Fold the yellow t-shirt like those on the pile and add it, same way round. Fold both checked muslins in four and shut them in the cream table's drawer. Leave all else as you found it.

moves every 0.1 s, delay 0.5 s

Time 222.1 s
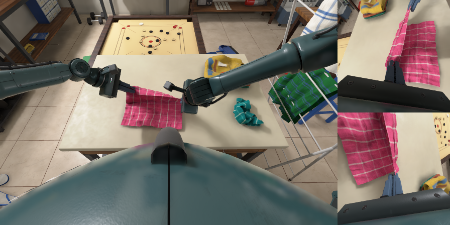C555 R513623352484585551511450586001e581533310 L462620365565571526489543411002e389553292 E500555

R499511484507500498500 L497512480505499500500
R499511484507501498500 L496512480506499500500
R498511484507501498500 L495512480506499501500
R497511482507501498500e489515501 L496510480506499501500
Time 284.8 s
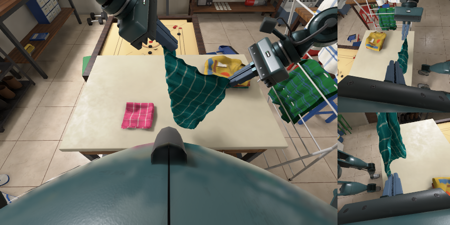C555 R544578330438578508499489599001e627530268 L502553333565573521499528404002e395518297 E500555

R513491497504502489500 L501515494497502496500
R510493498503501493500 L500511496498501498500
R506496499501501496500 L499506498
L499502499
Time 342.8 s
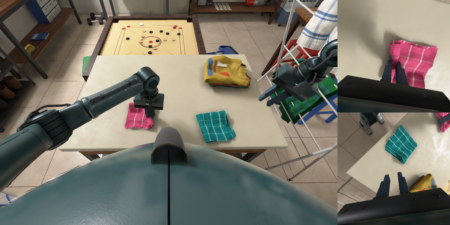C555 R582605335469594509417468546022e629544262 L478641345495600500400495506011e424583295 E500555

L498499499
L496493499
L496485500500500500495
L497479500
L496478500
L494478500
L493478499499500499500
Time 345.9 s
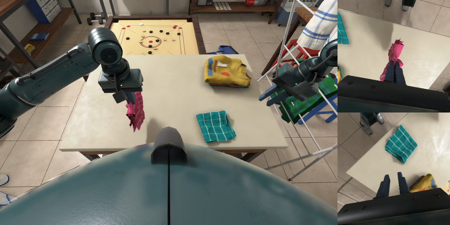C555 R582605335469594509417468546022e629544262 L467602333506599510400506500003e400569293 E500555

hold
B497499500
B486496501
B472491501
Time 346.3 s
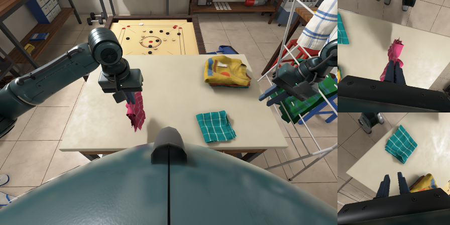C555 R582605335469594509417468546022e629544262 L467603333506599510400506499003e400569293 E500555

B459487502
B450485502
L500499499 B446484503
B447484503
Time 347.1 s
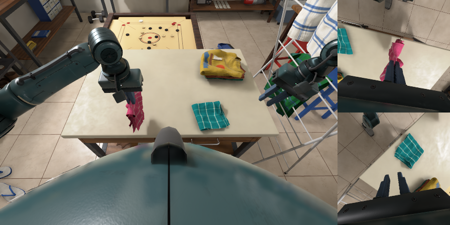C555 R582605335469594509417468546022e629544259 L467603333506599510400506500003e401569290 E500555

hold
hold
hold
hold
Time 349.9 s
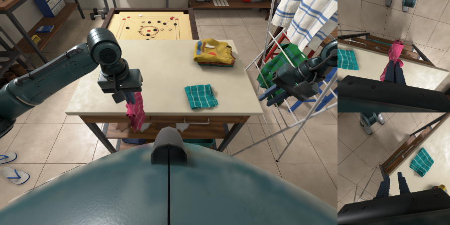C555 R582605335468594509417468546022e629544262 L467602333507599510400507500003e399569293 E500555

R458509506496518519500
R455508506493522521500
R453506506490525524500
R453504506488527527500
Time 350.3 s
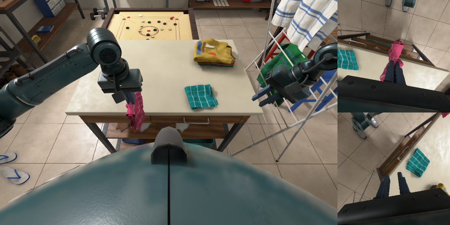C555 R574608337460591513427460555022e628546263 L467602333507599510400507500003e400569293 E500555

R455503505485529529500
R457503505481531531500
R462503506478532532500
R468504506475534533500
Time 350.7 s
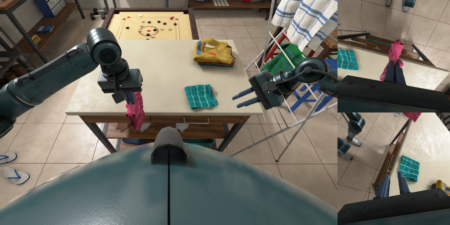C555 R555611339439577521462449577022e625553266 L467602333507599510400507500003e399569293 E500555

R476506505473535534500
R483509505472535534500
R490514503472534534500e489526493
R497518500472535534500e489526491
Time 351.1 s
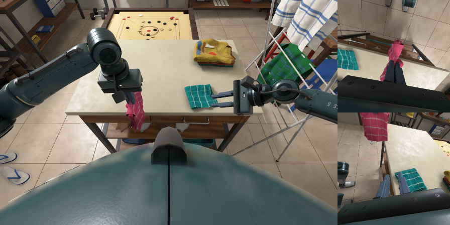C555 R535613342423552537522468592022e622562267 L467602333507599510400507500003e399569293 E500555

R502521497472535532500e489523490
R507525493473533530500e489521490
R510528489475532527500e490520489
R512529485477531525500e490518489
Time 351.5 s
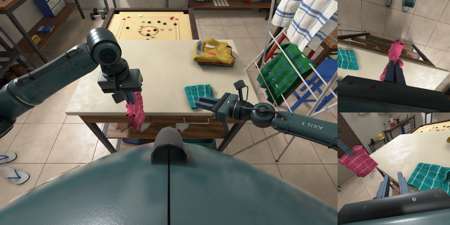C555 R525616344427533560569528567022e617572266 L467602333507599510400507500003e399569293 E500555

R512529482480530522500e490516489
R512528480482527519500e490515490
R512525479484524516500e492512490
R511521480487521512500e493510491
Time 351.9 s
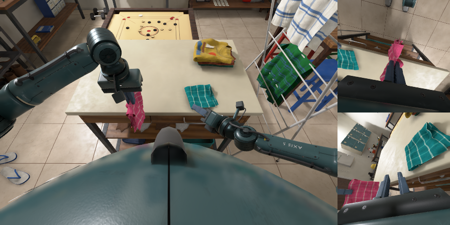C555 R527627342450532580562578507022e613581261 L467602333507599510400507500003e400569293 E500555

R508517482490518510500e494509493
R506513485493513507500e495507494
R504509489495509504500e497504496
R502505495497505502500
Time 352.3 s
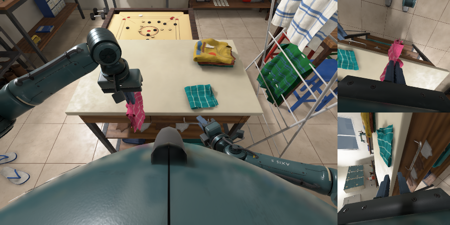C555 R532639333474545585526588461022e609588256 L467602333507599510400507500003e400569293 E500555

R501502498
hold
R500500500500500500500
hold
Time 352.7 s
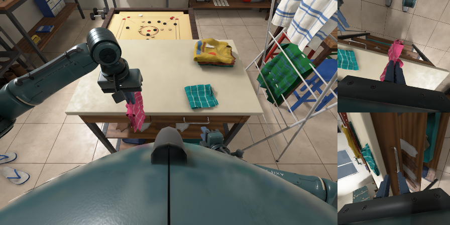C555 R536646326488554583503584446022e607591253 L467602333507599510400507500003e400569293 E500555

hold
R500500501500500500505
R499503505
R499506510
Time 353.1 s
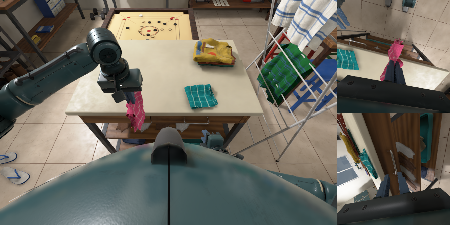C555 R536647325490556582500583444022e607591253 L467602333507599510400507500003e399569293 E500555

R499510515
R498512518
R498513520
R498514520
R498513520
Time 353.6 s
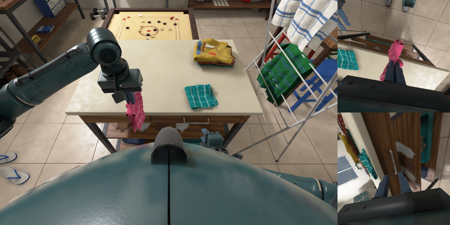C555 R536648327490556582500583444027e606592254 L467602333507599510400507500003e399569293 E500555

R498513519
R498513519
R498513520
R498513519
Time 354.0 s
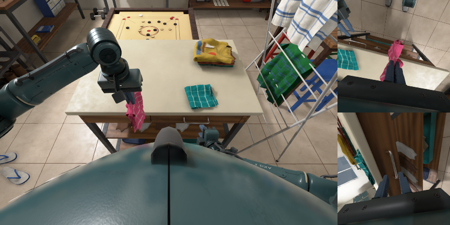C555 R535654336490556582500583444027e601594258 L467602333507599510400507500003e399569293 E500555

R498513518
R498510515
R498507510
R499503505
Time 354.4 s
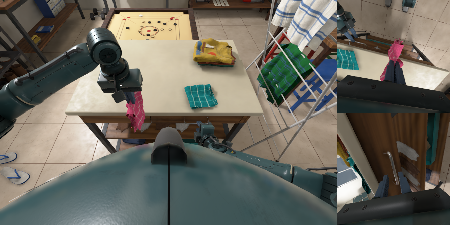C555 R534660344490556582500583444027e595596262 L467602333507599510400507500003e399569293 E500555

hold
hold
hold
R500500500500500500473
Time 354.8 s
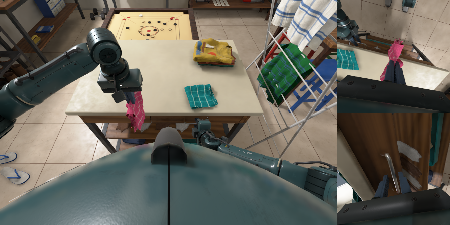C555 R533665351490556582500583444027e590598266 L467602333507599510400507500003e400569293 E500555

hold
hold
hold
hold
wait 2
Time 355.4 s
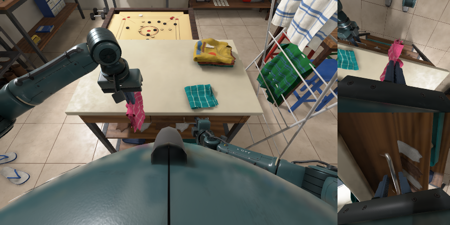C555 R533665351490556582500583444023e590598266 L467602333507599510400507500003e399569293 E500555

hold
R500499497e503498500
R500499492
R500499485
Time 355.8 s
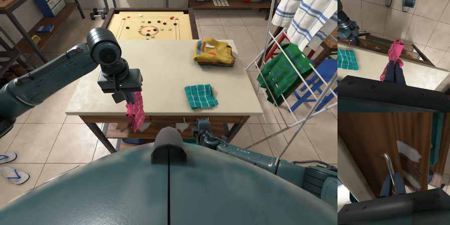C555 R533665351490556582500583444010e590598266 L467602333507599510400507500003e399569293 E500555

R500499478500500501500
R500499476
R500499477
R500500477497500501500
R500500476495500501500
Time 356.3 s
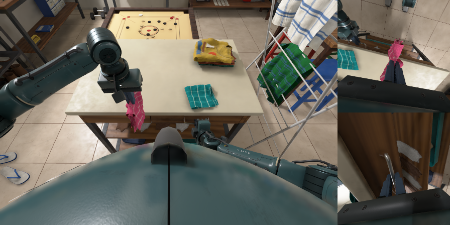C555 R533665349490556582501583444010e591598265 L467602333507599510400507500003e399569292 E500555

R500500475494500501500
R500500475493500501500
R500500476493500501500
R500500475493500501500
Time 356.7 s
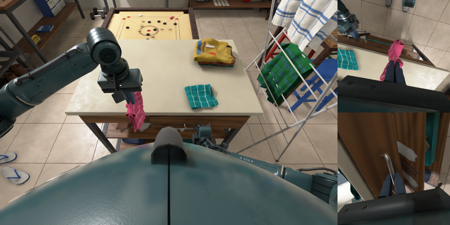C555 R533665341490557582500582443010e594598260 L467602333507599510400507500003e400569292 E500555

R500500474493500501500
R500501475493500501500e509495496
R500501475493500501500e508494497
R500501475493500501500
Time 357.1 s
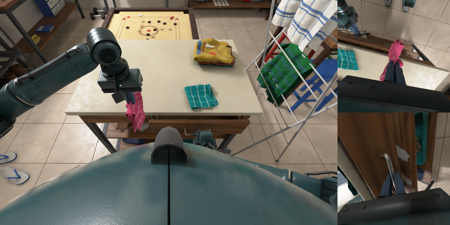C555 R533666333490564576501577436010e597597258 L467602333507599510400507500003e400569292 E500555

R500501474493500501500
R500501474492500501500
R500501474492500501500
R500501475493500501500
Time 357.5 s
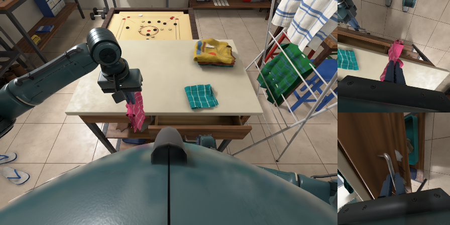C555 R533666325490570570501571429010e600595257 L467603333507599510400507500003e400569292 E500555

R500501478494500501500
R500501483495500501500
R500501488
hold
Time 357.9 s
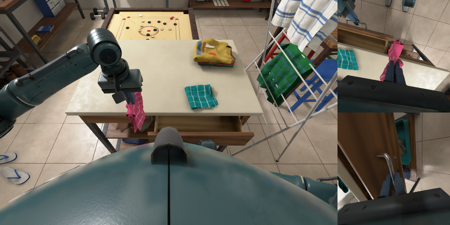C555 R533666317490577564501564423010e602594256 L467603333507599510400507500003e400569292 E500555

R500501492
hold
R500501492
R500501486496500501500
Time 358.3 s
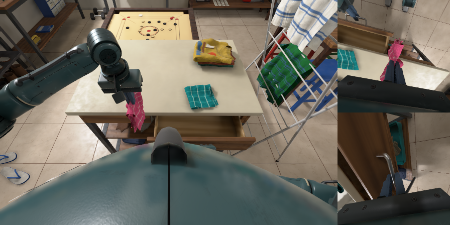C555 R533666312490579560501560420010e603594255 L467603333507599510400507500003e400569292 E500555

R500501480493500501500
R500501478492500501500
R500501479493501501500
R500501484
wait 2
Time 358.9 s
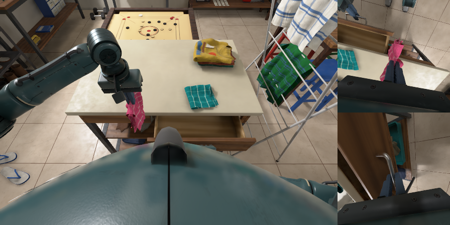C555 R533666310490581558501558419010e604593254 L467603333507599510400507500003e400569292 E500555

hold
R500502489496500501500
R500502485495500501500
R500502480493500501500
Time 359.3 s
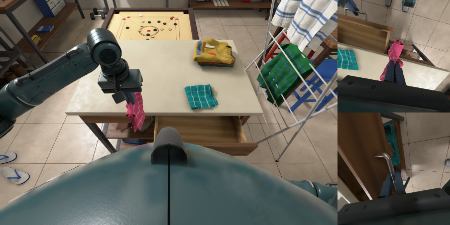C555 R533666306490584553501553415010e604593254 L467603333507599510400507500003e399569292 E500555

R500502477491501500500
R500502476491501500500
R500502477492500501500
R500502480493500501500
R500502483494501501500
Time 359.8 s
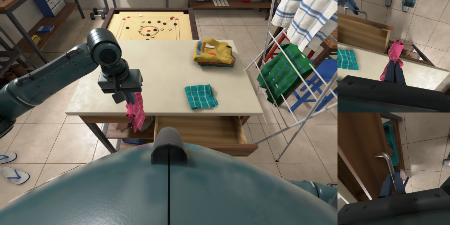C555 R533666303489586550501551414010e605592253 L467603333507599510400507500003e400569292 E500555

hold
hold
hold
R500502489496500501500
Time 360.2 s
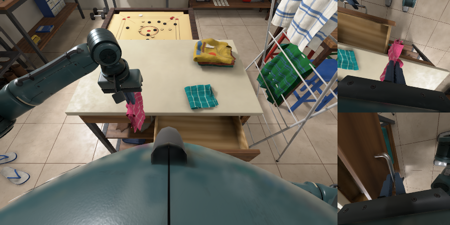C555 R533666297490590542501542409010e606592253 L467603333507599510400507500003e400569292 E500555

R500503485494500501500
R500503481493501500500
R500503478493501500500
R500503477492500501500
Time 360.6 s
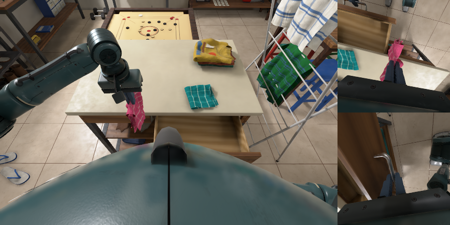C555 R533666295490591540501540408010e606591253 L467603333507599510400507500003e399569292 E500555

R500503478492500501500
R500503478
R500503476493501500500
hold
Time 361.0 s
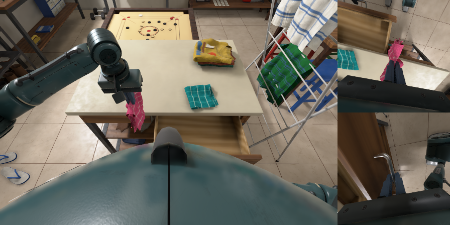C555 R533666291490593534501535406010e607591252 L467603333507599510400507500003e400569292 E500555

hold
R500503483495500500500e502499501
R500503490496500500500
R500503497497500500500
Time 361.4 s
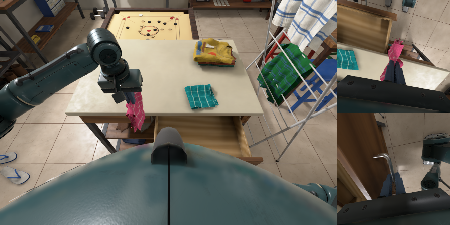C555 R533666290490594532500532405010e607591252 L467603333507599510400507500003e399569292 E500555

R500503502498501500500
R500503503
hold
hold
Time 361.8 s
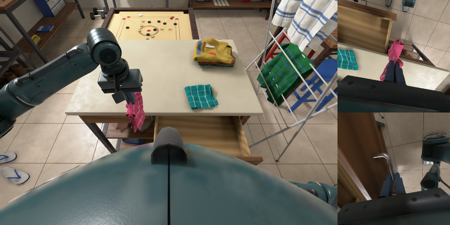C555 R533666290490595531501531405010e607590254 L467603333507599510400507500003e399569292 E500555

R500503504501501501513
hold
hold
R500501499500500500500
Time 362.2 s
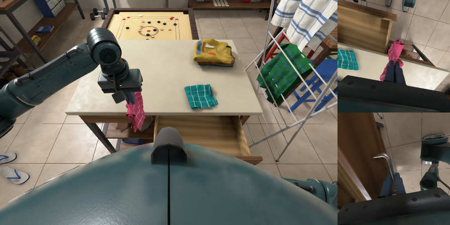C555 R533666291490595529501529404010e607590255 L467602333507599510400507500003e399569293 E500555

hold
hold
hold
R500491498498500500500
R501481496496500500500
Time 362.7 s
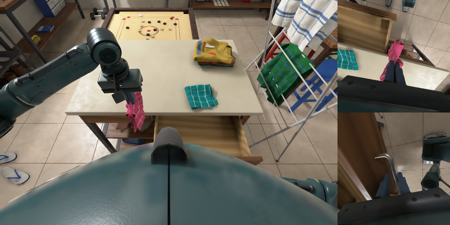C555 R533667292489595530500530405023e607590255 L467602333507599510400507500003e399569293 E500555

R502472495494500500500
R503467495493500500500
R505465497494502500500
R508465501495505501500
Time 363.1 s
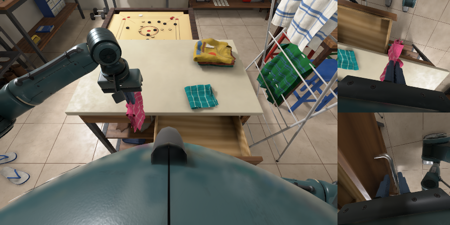C555 R533666291489595530500530405023e607590255 L467602333507599510400507500003e399569293 E500555

R511466506497508502500
R513467510499510502500
R514467513500512502500
R515468513500512502500
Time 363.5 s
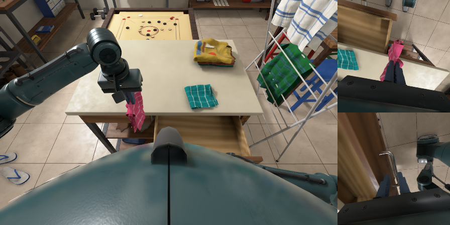C555 R534653290489597521499521402023e611585258 L467602333507599510400507500003e399569293 E500555

R514468512500512502500
R514469513500512502500
R512474519500512502500
R510480527500512502500
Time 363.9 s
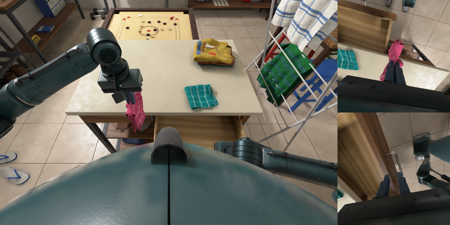C555 R539638293489598519486518403023e616578259 L467602333507599510400507500003e399569293 E500555

R509484532500513502500
R508486534500513502500e497495514
R508487535500513502500
R508487535500513502500
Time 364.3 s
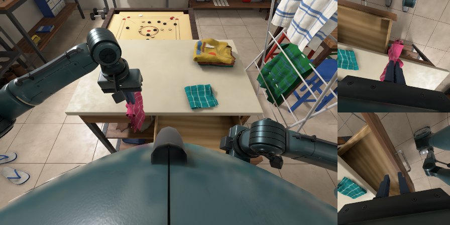C555 R545624299490597521467517407023e621571260 L467602333507599510400507500003e399569293 E500555

R508487534500513502500
R508487533500513502500
R507490526500510501500
R504493519500507501500
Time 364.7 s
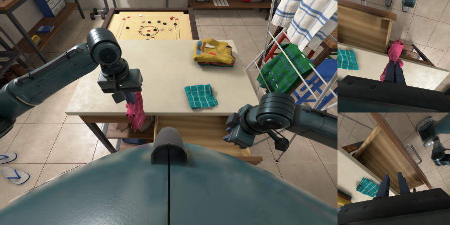C555 R549617313491597523449515415023e619569265 L467602333507599510400507500003e399569293 E500555

R502497509
R501499503
hold
R500500500
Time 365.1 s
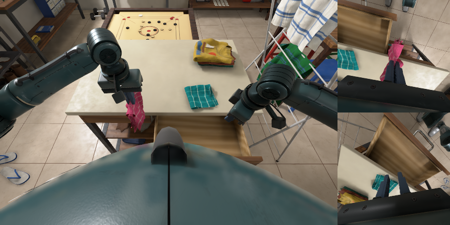C555 R553611328493597524433513427023e616569271 L467603333507599510400507500003e399569293 E500555

L501500500
L507501499499500499500
L514503498499500498500
L521505496498500497500
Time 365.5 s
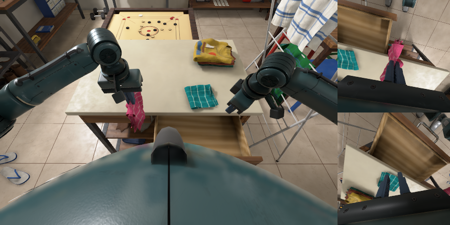C555 R554610331493597524430513430023e615569272 L467603333507599510400507500003e399569293 E500555

L527506495498501496500
L529507495498501495500
L529507496497500495500
L529506495497500495500
L529506495497501495500
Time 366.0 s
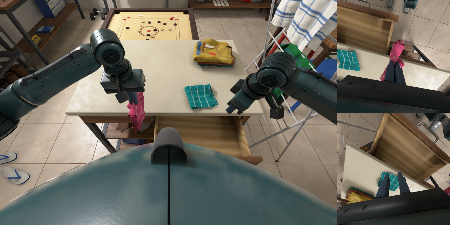C555 R553610331493597525430513430023e615570272 L471604333509599509400509499003e403571294 E500555

L529507495498501496500
L529507495498500496500
L528508496498500495500
L527510498499500494500
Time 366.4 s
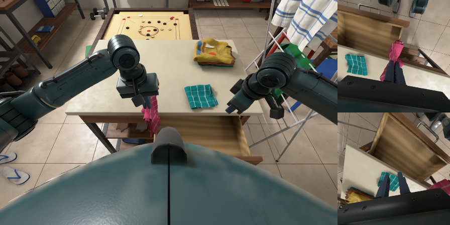C555 R553610331493597525430513430023e615570272 L484607331516599505401516500003e411574296 E500555

L527513498500500494500
L526514498500500494500
L526514499500500494500
L526514499500500494500
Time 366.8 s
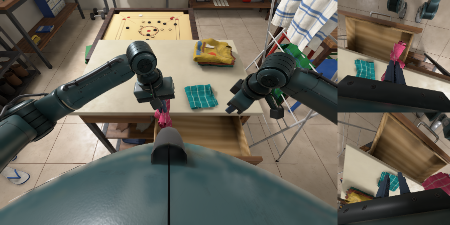C555 R553610331493597525430513430023e615570272 L497610328523597501403523500003e420578298 E500555

L526514499500500494500
L526514499500500494500
L526513499500500494500
L525514499501500494500e513506497
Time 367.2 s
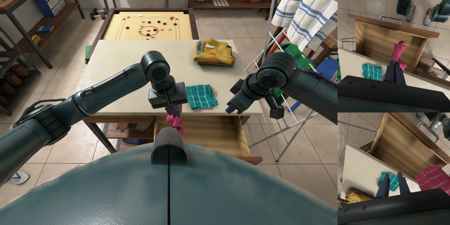C555 R553610331493597525430513430023e615570272 L508615328531595500405531499003e426582296 E500555

L520519499501500494500
L515523499500500494500
L513525499500500494500
L511524500500500494500
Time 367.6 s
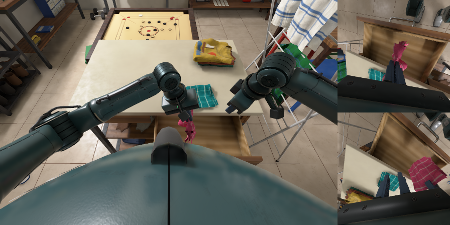C555 R553610331493597525430513430023e615570272 L520622327540592500408540500003e433586294 E500555

L508520500500500496500
L506514500500500497500
hold
L500501500
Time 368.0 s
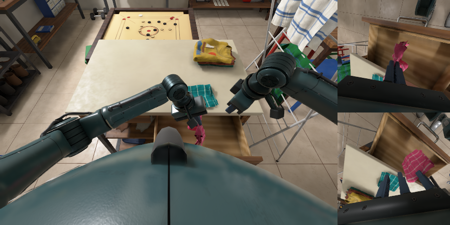C555 R553610331493597524430513430023e615569272 L529631327548588500412548500003e437590291 E500555

hold
hold
hold
hold
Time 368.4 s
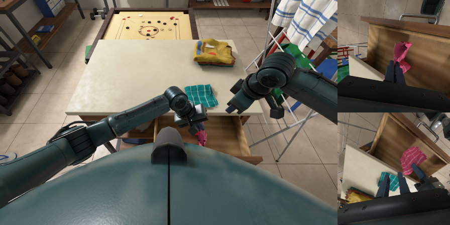C555 R553610331493597525430513430023e615569272 L532639327553585500415553500003e439592289 E500555

hold
hold
hold
hold
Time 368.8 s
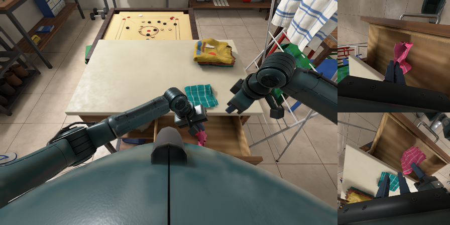C555 R553610331493597525430513430023e615569272 L532638327553585500415553500003e439592289 E500555

hold
hold
hold
hold
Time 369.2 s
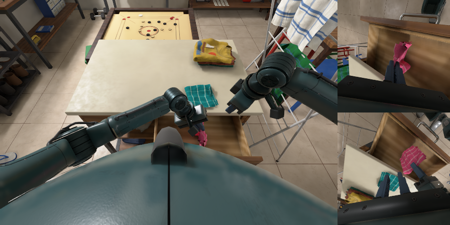C555 R553610331493597525430513430023e615569272 L532638327553585500415553500003e439592289 E500555

hold
hold
hold
hold
